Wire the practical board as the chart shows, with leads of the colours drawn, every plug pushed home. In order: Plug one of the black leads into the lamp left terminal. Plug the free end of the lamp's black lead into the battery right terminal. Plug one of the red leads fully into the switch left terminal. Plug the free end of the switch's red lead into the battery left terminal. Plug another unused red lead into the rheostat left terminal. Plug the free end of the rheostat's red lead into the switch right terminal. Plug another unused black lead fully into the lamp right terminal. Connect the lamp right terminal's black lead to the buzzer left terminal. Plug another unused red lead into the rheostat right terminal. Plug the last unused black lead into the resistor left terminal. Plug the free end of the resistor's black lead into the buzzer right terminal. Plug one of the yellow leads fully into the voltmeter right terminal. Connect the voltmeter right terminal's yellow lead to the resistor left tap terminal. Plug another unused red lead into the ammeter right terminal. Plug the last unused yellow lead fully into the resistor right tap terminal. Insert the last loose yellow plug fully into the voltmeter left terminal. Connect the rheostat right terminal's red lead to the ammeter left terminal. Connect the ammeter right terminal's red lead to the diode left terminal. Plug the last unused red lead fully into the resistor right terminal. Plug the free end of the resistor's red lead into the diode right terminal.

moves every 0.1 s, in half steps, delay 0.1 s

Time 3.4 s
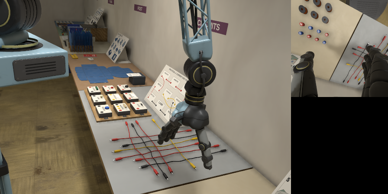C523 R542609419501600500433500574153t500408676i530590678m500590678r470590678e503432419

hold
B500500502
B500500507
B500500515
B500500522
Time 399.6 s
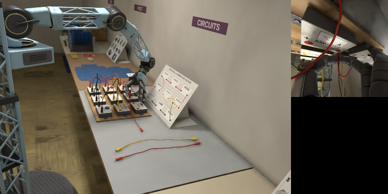C523 R485652630463571440583496445004t500483659i530595676m500510661r470595676e454527605

R500512497
R500518497
R498520496
R498522496
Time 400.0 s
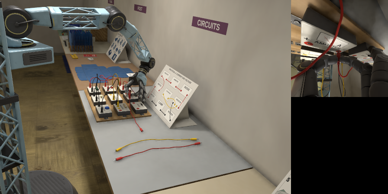C523 R485653630463571440583496445004t500483659i530595676m500510661r470595676e454528605

R498518496
R498514496e505512494
hold
hold
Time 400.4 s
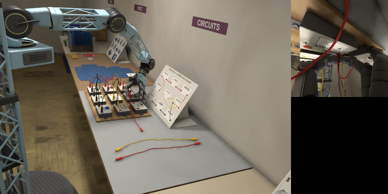C523 R485655630463571440583496445004t500483659i530595676m500510661r470595676e455530605

hold
R498508496t500517490m500473482
Rt500509498i500509496m500486495r500509496
Rt500486512i500520489m500513510r500520489
Rt500472515i500528482m500531514r500528482
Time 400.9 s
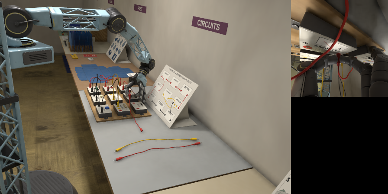C523 R485655630463571440583496445004t500483661i530603672m500510663r470603672e455530604

R497506495t500468513i500521485m500536512
Rt500467509m500530507
Rt500469506m500513503r500504496
R492514501t500474503m500503501
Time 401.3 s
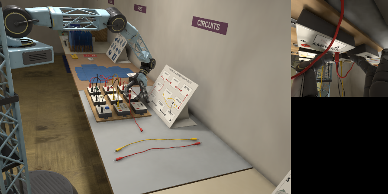C523 R486653629463571440583497445059t500465671i530624658m500547676r470624658e455529604

R493512505t500477501r500501499
R501498508t500492498
R510472519t500499499
R514460524t500503501
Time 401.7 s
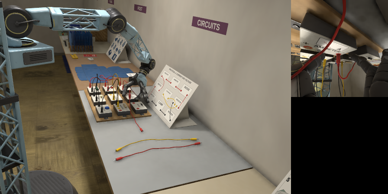C523 R486653631463571440583496445079t500444672i530624657m500546676r470625657e454530605

R518446528t500507502
R518434528t500507502
R519418518t500506501
R516408506504502498500e508432478
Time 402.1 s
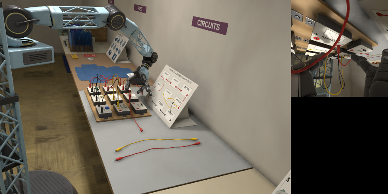C523 R490639636464571440583496445073t500450674i530624657m500546676r470625657e453523607

R522410482509504492500e519402443
R532414459516508487500
R542430439522512482500
R549450429528514476500
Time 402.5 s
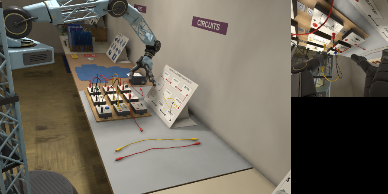C523 R496622629468580450580495440071t500452674i530624657m500546676r470625657e457500593

R557464415531518471500e510382384
R566474401535520470500e506390367
R574482392538522467500e500400362
R575490388538524467500e493416367
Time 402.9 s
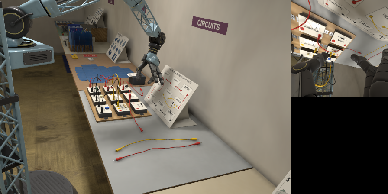C523 R510617610483595474570494429071t500452674i530624657m500546676r470625657e457477567

R575494388535524464500e488430376
R575498388531522463500e485444389
R573500389528522463500
R573500389523522462500
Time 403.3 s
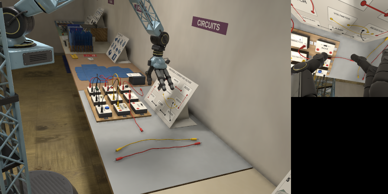C523 R525616587506600497556495417071t500452674i530624657m500546676r470625657e455465544

R575502391520524460500
R574502392517524457500
R571504395513522459500
R567506403509520458500
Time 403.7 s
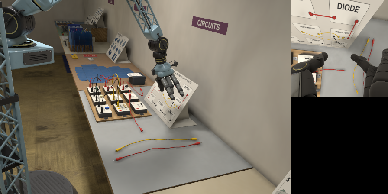C523 R541616564534594507540492409071t500452674i530624657m500546676r470625657e452460537

R564514407507520460500
R562528409506520458500e519538591
R564544407502522457500e532568599
R560564418500520459500
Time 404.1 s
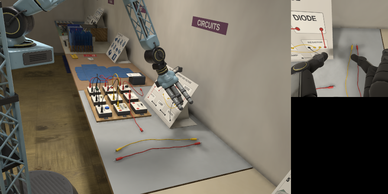C523 R554622545559580505523489403071t500452674i530624657m500546676r470625657e455467549

R553580427499516463500e554610535
R542592439500512469500e557616503
R532596449499512473500e551618501
R521588468498508480500e539606506
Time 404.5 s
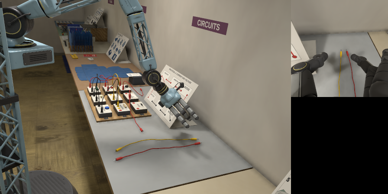C523 R564639531575566499511486402071t500452674i530624657m500546676r470625657e466489551

R513572485500504487500e526586509
R506546492501502493500e515556510
R501528498e508532509
Re503514505
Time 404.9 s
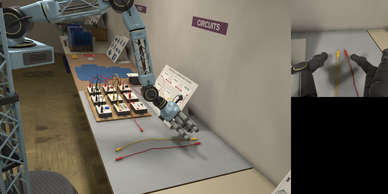C523 R566649528579562497508485401071t500452674i530624657m500546676r470625657e470501551

hold
hold
R502504501t500502497m500498497
R504508501t500506492m500494492
R510514500t500509487m500492487
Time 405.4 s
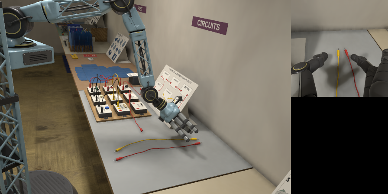C523 R566650529579561497508485401068t500453673i530624657m500544675r470625657e470503552

R514518499500498500500t500510486m500491487
R514520499t500510490m500491491
R514520499500498500500m500490496
R514520501500498500500m500490499
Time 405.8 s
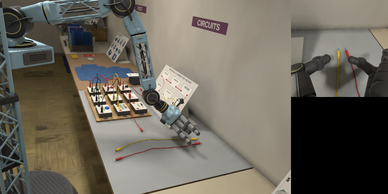C523 R569654528579561498509485401044t500466658i530624657m500532660r470625657e471507550

R514522499500496500500t500502500m500490500
R516520500t500503501m500495500
R514522499t500505502m500496500
R516522500500498500500t500506501
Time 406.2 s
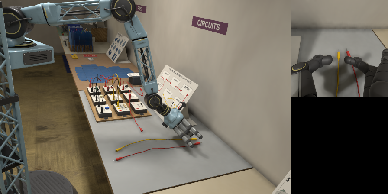C523 R572658528579561499511485402030t500469657i530624657m500522660r470625657e473513548

R516520500
R514520499500498500500t500504500
R512522502t500501500
R510524500500498500500t500502499i500498502m500494498r500498502
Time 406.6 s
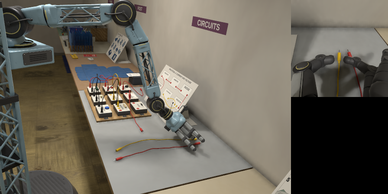C523 R576663528579562500512485402023t500475658i530624657m500521660r470625657e474518546

R506524499t500501500i500501500m500499500r500499500
R501520498t500501500m500499500
R501514498t500502501m500503501r500501499
R501516498498500499500
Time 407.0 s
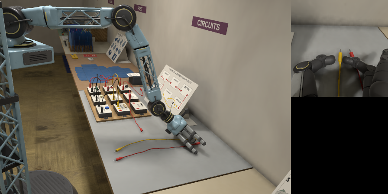C523 R577666528579561501513485402019t500476657i530625657m500519660r470622659e474521545

hold
Rr500502498
Rt500500502r500502498
R499514494
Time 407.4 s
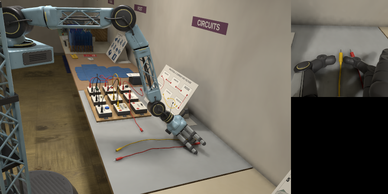C523 R577666529579561502513486402020t500478657i530624658m500520660r470624658e474521545

R502514488t500500503r500500499
R503514484
Rr500503496
R501516493
Rr500505494
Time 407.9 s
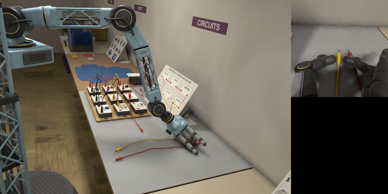C523 R577666527579561501513485402020t500478658i530624658m500521660r470622660e474521544

Rt500499502r500505494
Rt500501501m500498500r500504495
Rt500504500m500495500r500503497
hold
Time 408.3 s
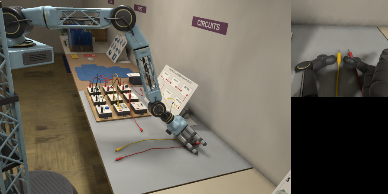C523 R577666527579561501513486402017t500479658i530624658m500519660r470622659e474521544

Rt500504500m500495500
Rt500504500m500495500
Rm500495500
Rt500504500m500495500
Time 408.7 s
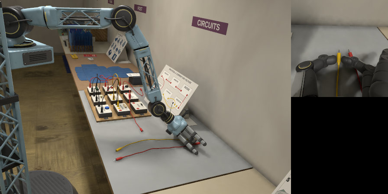C523 R578666527579561501513485402008t500482657i530624658m500513660r470622659e474522544

Rt500504500m500495500
Rt500504500m500498500
Rt500502499m500495497r500502498
Rt500508496i500497502m500486491r500499500
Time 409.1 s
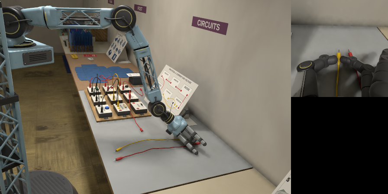C523 R578666527579561501513485402005t500483658i530624658m500511661r470622660e474522545

Rt500513492i500493506m500477484r500496504
Rt500515491i500491508m500475482r500492506
Rt500516491i500493506m500474482r500491507
Ri500494504r500492506
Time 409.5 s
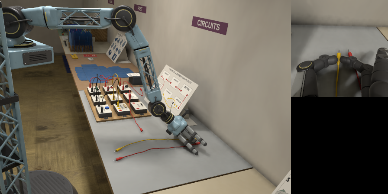C523 R578666527579561500512485402004t500483658i530614666m500511660r470620661e474522545

R498514496i500495504
Rt500516490r500492506
hold
R498506496
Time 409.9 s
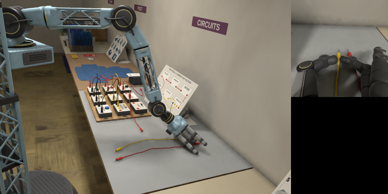C523 R578666527579561500512484402004t500483658i530609670m500510661r470619662e474522545

R497496497i500499501m500474481e499492494
R494472501506502502500e498470493
R489446504512508502500r500492506e493440486
R479420503516514503500r500492505e487414487
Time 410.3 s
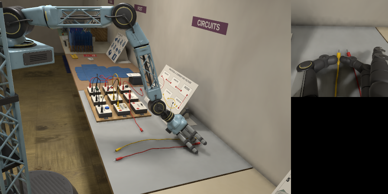C523 R576661527579562500510487401004t500483658i530607671m500510661r470612667e473515545

R467410502516518506500t500515491m500476483r500492505e479396491
R455404504516518506500m500475482r500493504e473388498
R441406503512518505500t500516490m500474481r500493504
R430408500507516504500r500494503
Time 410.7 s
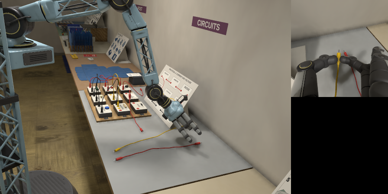C523 R567642527577564497497498400004t500483658i530606672m500510661r470603672e468493545

R422414498503514503500r500495503
R418420499500512503500
R416426508501512506500r500497501
R418438523501512514500r500499500e443412544
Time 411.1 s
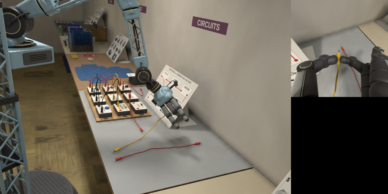C523 R550625528575566491488500401004t500483658i530606672m500510661r470598675e458472550

R417450538504512524500e440418551
R417466556505512535500r500497501e438426553
R417478569507512542500
R418486575507512548500
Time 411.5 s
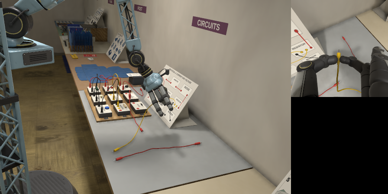C523 R532618538558581489479501402004t500483658i530606672m500510661r470595676e446457559

R418492577509512549500
R422498578512510551500
R423508574514510556500
R428518568515508557500
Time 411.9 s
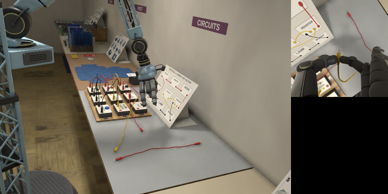C523 R515618554526596493471500404004t500483658i530606672m500510661r470594676e440452566

R430528566517506561500
R432534563519504562500e548546470
R433538562522504562500
R435540560523504560500
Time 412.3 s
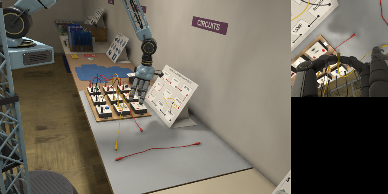C523 R500624568485599505468499405004t500483658i530606672m500510661r470594676e448460563

R432542560521504559500
R428546559519506552500
R423552553517506545500
R422556544515506536500
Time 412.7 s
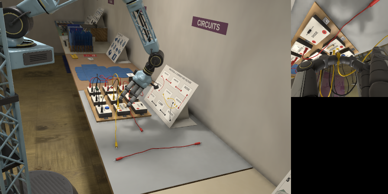C523 R484634580451585518464499407004t500483658i530606672m500510661r470594676e459476560

R425558537511506525500e532562483
R437552529509506515500t500518489m500473481e524548486
R455544517505506509500e519540490
R474532510503504505500e513528497
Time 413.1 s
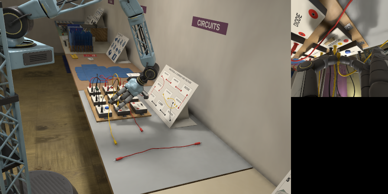C523 R471644587441577525461499408004t500483658i530606672m500510661r470594676e464487558

R489522504t500515491i500501499m500477484r500499501e508520499
R497510500t500512493i500499500m500482488r500496502
Rt500509495i500500499m500485491r500497501
Ri500503498r500499500
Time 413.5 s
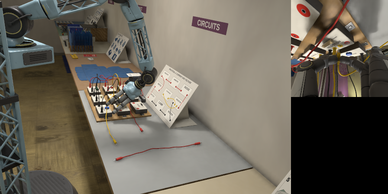C523 R470647587441576526460500408004t500483659i530601675m500510661r470592678e465490558

R500500500i500506496r500501499
hold
hold
R500504497503496505500i500506496r500502499
R500506497504490511500
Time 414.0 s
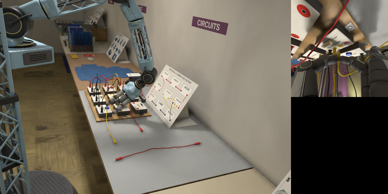C523 R470647587440576526460500408004t500483659i530601674m500510661r470593677e466491557

R501510496504488514500t500511494i500507496m500484490
R500510497505488512500t500510494m500485491
R500508497
R500506497502498504500
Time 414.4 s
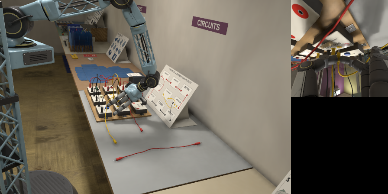C523 R470649586432570523468500405004t500483659i530605672m500510661r470594676e468498558

hold
hold
R499500502
hold
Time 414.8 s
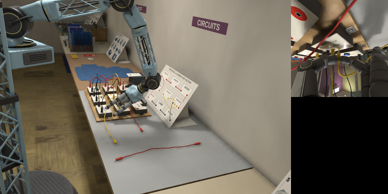C523 R470650586431569523468500405004t500483659i530606671m500510661r470594676e468499557

hold
R500502500
R497504500
R497506500
R500510500
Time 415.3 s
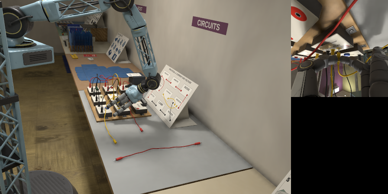C523 R470650586431569523468500405004t500483659i530606671m500510661r470594676e468499558

R503510500
R503510500
Rt500511493m500483489
Rt500513492m500480487
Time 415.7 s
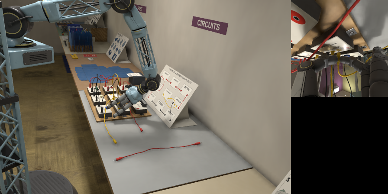C523 R470652586431569523468500405004t500483659i530606671m500510661r470594676e469501558

Rt500514491m500478485
Rt500516490m500476483
Rt500518489m500472480
R501502498
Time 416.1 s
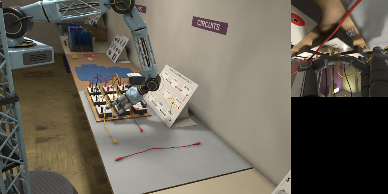C523 R470652586431569523468500405004t500483659i530606671m500510661r470594676e469501558

R501504498
R500510500t500518488
R499516502
R497518500
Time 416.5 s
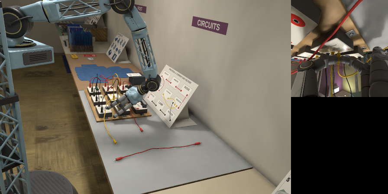C523 R470653586431569523468500405004t500483659i530606671m500510662r470594676e469502558

R497520500
R497518500
R497514500
hold
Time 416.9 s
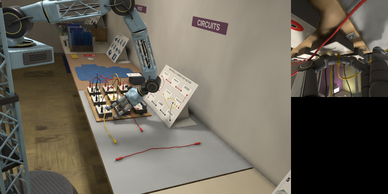C523 R470655586431569523468500405004t500483659i530606671m500510661r470594676e470504558

hold
Rt500517489i500503498m500475482r500503499
R497506500t500509494i500505496m500487490r500515493
Rt500501498i500511492m500501497r500521488
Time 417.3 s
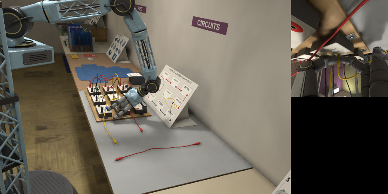C523 R470655586432569524468501405004t500483659i530608670m500510661r470599674e470503558

Rt500498499i500511492m500507499r500521487
Rt500497499m500507499r500516489
Rt500496500i500505496r500511491
Ri500505496m500502500
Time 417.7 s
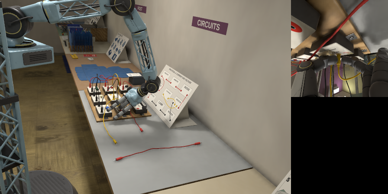C523 R470655586432569524468501405011t500482657i530618663m500517660r470621660e470503557

R499500502t500497501i500505496r500504496
R497484503t500497501i500505496r500505496
R495468506i500504496
R492464504t500500501i500503497r500503497
